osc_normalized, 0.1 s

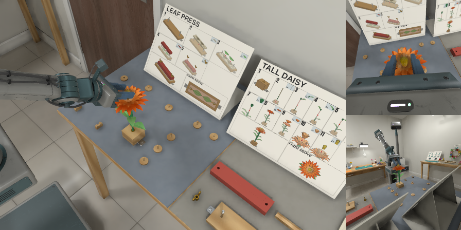R 524 -174 1047, 81 0 -59, 0 -100 0, 35. Camera 174 -798 1793, 41 47 -78, 76 -65 0

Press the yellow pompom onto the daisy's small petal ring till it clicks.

[0.002, 0.002, 0.001, 0.000, 0.000, 0.000, 0.37]
